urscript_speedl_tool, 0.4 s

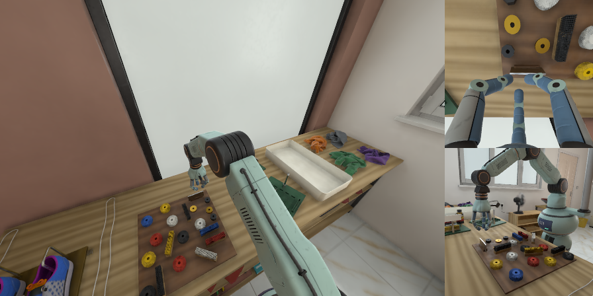R -133 661 558, 1 100 -1, -100 1 6, 24, tips 0 -20 147, 17 10 147, -17 10 147. Base. Camera 780, 0 58 81, 100 0 0

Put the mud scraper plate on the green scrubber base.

speedl(in_tool([-0.012, 0.074, 0.042, 0.00, 0.00, 0.00]), a=5)
rq_move(212)
set_thumb([0.000, 0.000, 0.000])
set_index([0.000, 0.000, 0.000])
set_middle([0.000, 0.000, 0.000])
set_base([0.000, 0.000, 0.000])
